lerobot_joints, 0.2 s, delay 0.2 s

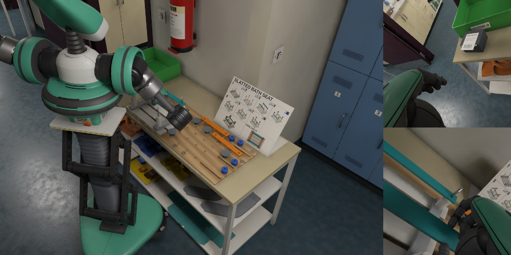R joints 2 41 -37 126 -5 -96 84, 357 -216 182, 0 -2 -100, 78 -63 1, 15, tips 18 26 106, 18 67 108, 6 45 62, -10 42 56, -22 41 51. L joints 23 123 -50 138 56 -24 58, 328 378 331, 0 0 -100, -100 -1 0, 96, tips 15 12 123, 21 -106 124, 4 -106 125, -13 -107 122, -28 -104 102. Torso joints 420. Base. Camera -1022 -634 1220, 75 13 -65, 18 -98 2
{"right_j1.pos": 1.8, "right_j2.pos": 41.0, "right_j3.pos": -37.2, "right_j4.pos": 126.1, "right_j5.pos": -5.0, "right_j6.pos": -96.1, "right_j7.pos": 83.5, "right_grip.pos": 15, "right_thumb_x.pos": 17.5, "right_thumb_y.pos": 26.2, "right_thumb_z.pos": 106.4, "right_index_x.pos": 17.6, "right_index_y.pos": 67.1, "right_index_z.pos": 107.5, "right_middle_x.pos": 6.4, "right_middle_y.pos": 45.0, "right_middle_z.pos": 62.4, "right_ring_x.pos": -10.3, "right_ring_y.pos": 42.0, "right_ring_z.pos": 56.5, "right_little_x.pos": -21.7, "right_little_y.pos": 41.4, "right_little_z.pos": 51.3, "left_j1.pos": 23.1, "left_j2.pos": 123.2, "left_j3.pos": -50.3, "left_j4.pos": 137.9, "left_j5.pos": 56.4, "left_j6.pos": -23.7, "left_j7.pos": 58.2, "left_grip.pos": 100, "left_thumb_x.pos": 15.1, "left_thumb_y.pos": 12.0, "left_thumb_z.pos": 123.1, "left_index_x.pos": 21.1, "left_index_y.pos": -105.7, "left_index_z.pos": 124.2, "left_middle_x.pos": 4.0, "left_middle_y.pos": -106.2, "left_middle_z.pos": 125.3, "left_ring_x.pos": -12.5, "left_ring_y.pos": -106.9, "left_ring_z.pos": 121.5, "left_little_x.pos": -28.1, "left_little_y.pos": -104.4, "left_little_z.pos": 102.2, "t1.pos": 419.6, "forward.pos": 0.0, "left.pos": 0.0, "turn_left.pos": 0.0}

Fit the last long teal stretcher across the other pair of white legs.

{"right_j1.pos": 14.5, "right_j2.pos": 24.2, "right_j3.pos": -45.3, "right_j4.pos": 116.2, "right_j5.pos": -10.9, "right_j6.pos": -104.7, "right_j7.pos": 80.6, "right_grip.pos": 0, "right_thumb_x.pos": 17.8, "right_thumb_y.pos": 30.4, "right_thumb_z.pos": 105.0, "right_index_x.pos": 18.3, "right_index_y.pos": 63.3, "right_index_z.pos": 105.7, "right_middle_x.pos": 6.5, "right_middle_y.pos": 45.0, "right_middle_z.pos": 62.4, "right_ring_x.pos": -10.5, "right_ring_y.pos": 42.2, "right_ring_z.pos": 56.3, "right_little_x.pos": -21.3, "right_little_y.pos": 41.4, "right_little_z.pos": 51.2, "left_j1.pos": 23.2, "left_j2.pos": 123.2, "left_j3.pos": -50.4, "left_j4.pos": 137.9, "left_j5.pos": 56.3, "left_j6.pos": -23.7, "left_j7.pos": 58.3, "left_grip.pos": 100, "left_thumb_x.pos": 15.1, "left_thumb_y.pos": 12.0, "left_thumb_z.pos": 123.1, "left_index_x.pos": 21.1, "left_index_y.pos": -105.6, "left_index_z.pos": 124.2, "left_middle_x.pos": 4.0, "left_middle_y.pos": -106.2, "left_middle_z.pos": 125.3, "left_ring_x.pos": -12.6, "left_ring_y.pos": -106.9, "left_ring_z.pos": 121.5, "left_little_x.pos": -28.1, "left_little_y.pos": -104.4, "left_little_z.pos": 102.2, "t1.pos": 420.0, "forward.pos": -0.1, "left.pos": 0.0, "turn_left.pos": 0.0}
